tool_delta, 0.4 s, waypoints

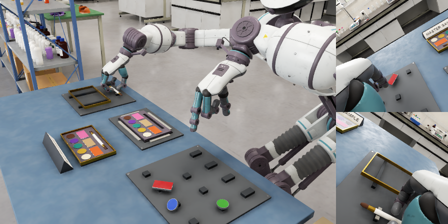R -243 544 1294, -1 100 -1, -88 -2 -48, 4, tips 24 41 133, 27 75 135, 8 54 93. L 123 411 776, 0 100 -1, 74 1 67, 85, tips 21 14 151, 21 -129 153, 8 -54 93. Camera 554, 0 45 89, 100 0 0

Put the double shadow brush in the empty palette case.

R500500500500500500497t500507500i501493500m500501500 Lt500500500i500500500m500500500
